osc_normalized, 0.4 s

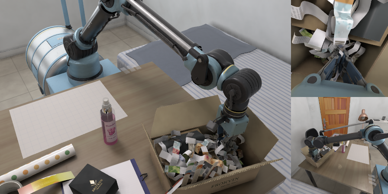R 1131 124 799, 1 -1 -100, -96 27 -1, 2. Camera 1433 -393 1468, -63 43 -64, 56 83 0

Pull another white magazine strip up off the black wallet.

[0.154, -0.038, 0.217, 0.000, 0.000, 0.000, 1.00]
